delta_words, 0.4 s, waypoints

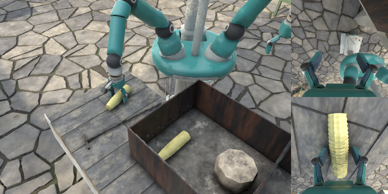R -150 844 856, 0 100 0, -85 0 52, 70. L 560 543 808, 0 100 0, -100 0 8, 96. Camera 864, -1 70 71, 100 1 0

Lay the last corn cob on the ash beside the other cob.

R right 0 tipaway 0 close 30 L right 0
